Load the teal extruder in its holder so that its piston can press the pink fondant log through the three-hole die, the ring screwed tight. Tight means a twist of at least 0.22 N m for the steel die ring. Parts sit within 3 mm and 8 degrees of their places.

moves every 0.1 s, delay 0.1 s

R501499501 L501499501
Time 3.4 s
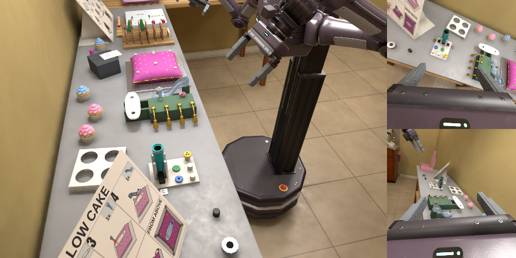C542 R496609566477507403411458518110e564654652 L531606430434573483459483589110e642589441

B502502504
B507505515
B514511530
L499501497 B520516544
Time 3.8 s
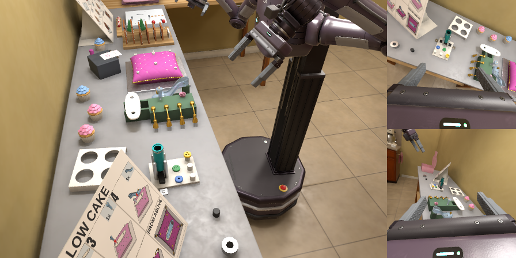C542 R494608562480507402410458516110e561653650 L533605428434573481456484588110e643589441

R498501496 B525521556
B528525564
B530527569
B531527570
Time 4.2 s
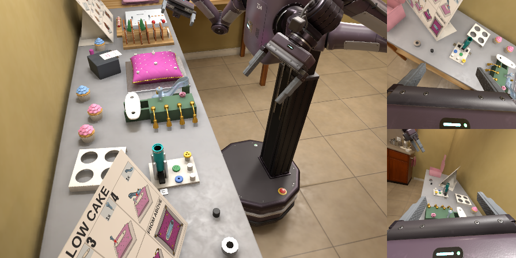C542 R482609532497507400409459499110e536653633 L544606406439573470441483579110e650589439

B530526569
B527524564
B524520555
B519516543
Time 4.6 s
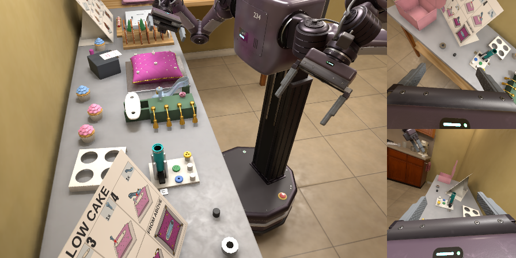C542 R477609495518507402411459481110e508654605 L563606385446573458426483565110e660589440

B513511530
R501499504 B507506516
hold
hold
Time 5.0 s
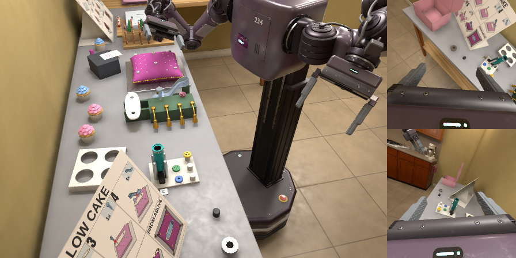C542 R477609481526507404413458474110e497654589 L572606378450573454421483559110e665590441

hold
hold
hold
hold
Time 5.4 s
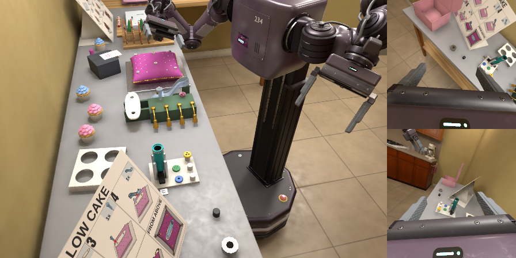C542 R477609482525507403413459474110e497654590 L571606379450573454421483559110e665589440

hold
hold
R495501502501503498460 L499501501500500500460
R486503503503508496460 L497503501500500500460
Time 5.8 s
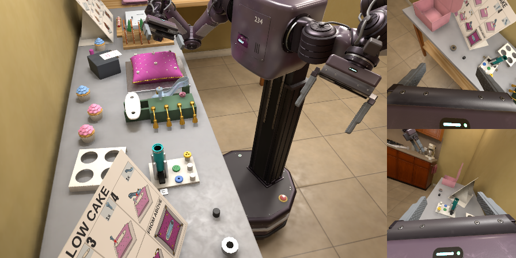C542 R477609482525507403412459475110e497654590 L571606378450573454421483559110e665589440

R474507504506515492460 L494505500499500500460
R463510506509522489500 L492508500499500499500
R452512509512529486500 L489512500499501499460
R446515512513532484460 L485514499499501499460
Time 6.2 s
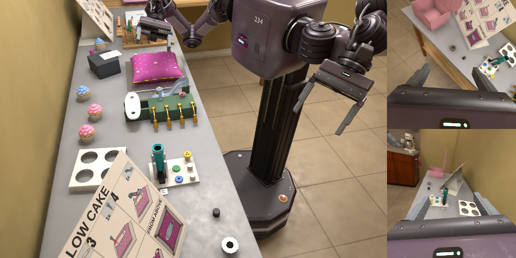C542 R463612483500517401404474495087e498653592 L568609378450573454421485560084e664589438

R444516516513533483462e482480508 L482517498499500499465
R445517519513533483500e476471509 L480520498499500499500e491499477
R447517522512532484500e473455518 L479522499499501498500e486514463
R449517525512531485500e472443521 L479521498498501498500e481521458
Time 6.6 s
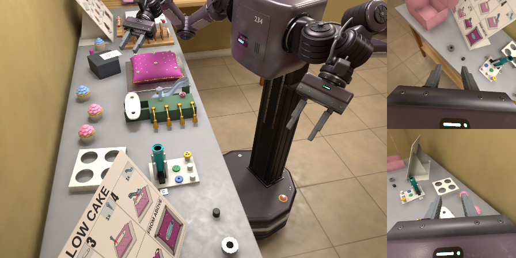C542 R439620490462540417408495539042e490644595 L560618377451574453421487560042e661588430

R452516530511530486500e475440515 L479520498e482511467
R454515535510530486500e477454501 L479520498499501499500e484494479
R458516539509528487500e480469492 L480521499499501498500
R461516541508525489500e484476490 L479522499498501498500
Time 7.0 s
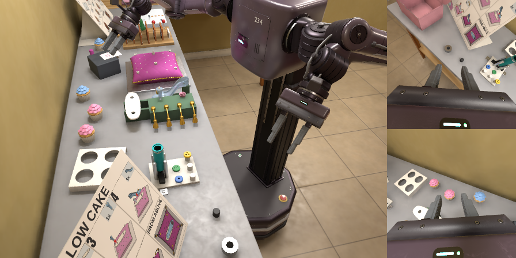C542 R417627503442562447435503575042e479621601 L550627375453574453422490562042e655592416

R464515543507523490500e489479495 L478521498
R467514544506522491500e491481495 L479521498499500499500
R471513545504520492500e496484500 L480520499498501498500
R474513547503517493500e500485503 L479520499
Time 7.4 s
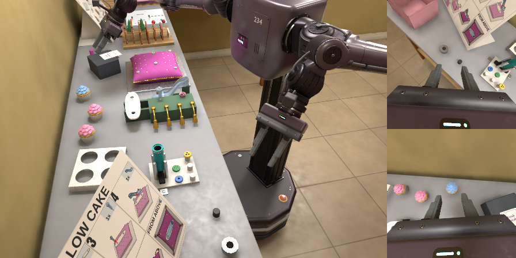C542 R401634521439575475465503593042e474611599 L540637374454574451423493563042e646591406

R477512549503515494500e503484507 L479521499499501499500
R480511550502514496500e505487508 L479521498498500498500
R482511550501512497500e507494509 L479521498
R483511550501511498500e508497509 L479521498499501499500
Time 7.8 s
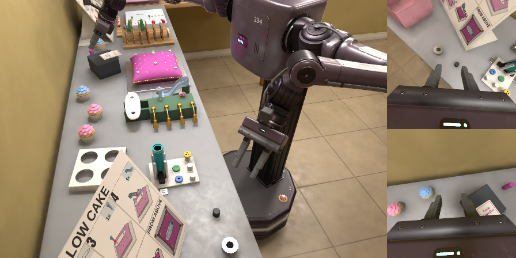C542 R390640543442581491487502599042e476604602 L530647373456575450423497564042e635595396

R484510550500510498500 L481522497499501499500
R485510550500510498500 L483523497499501499500
R485510550500510498500 L486523496499501499500
R484510550501510498500 L489521495499500499500
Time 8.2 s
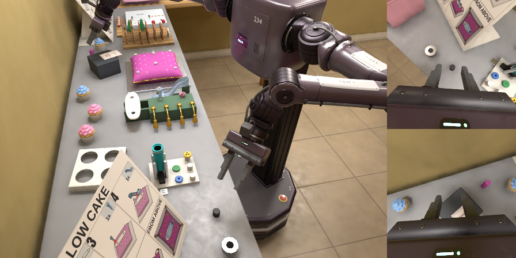C542 R382645565444583500503501600042e479603606 L521657371456575450424499565042e625599390

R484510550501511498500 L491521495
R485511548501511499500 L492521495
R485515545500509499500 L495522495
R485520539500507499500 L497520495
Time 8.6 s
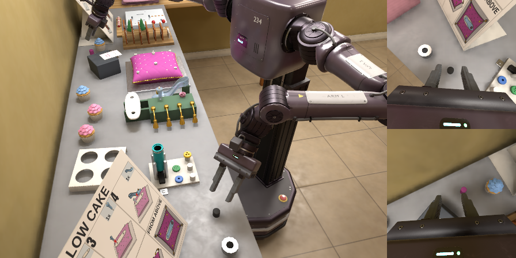C542 R375650586448585510519500598042e479603606 L517667369458575449424500564042e620603388

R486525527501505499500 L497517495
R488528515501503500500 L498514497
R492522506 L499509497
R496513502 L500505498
